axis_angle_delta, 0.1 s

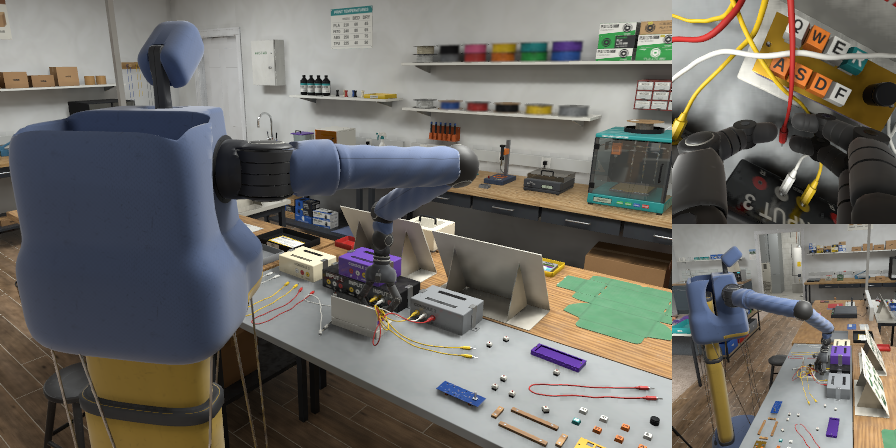R 630 -440 27, -20 2 -98, 7 100 0, 14, tips 0 -19 158, 15 18 160, -15 17 160. Base. Camera -1071 -642 890, 93 19 -30, 20 -98 -1

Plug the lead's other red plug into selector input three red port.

position: 0.0 0.0 0.0; gripper: 0.9; thumb: 0.0 0.5 0.0; index: 0.0 -0.4 0.0; middle: 0.0 -0.4 0.0
base: 0.0 0.0 0.0
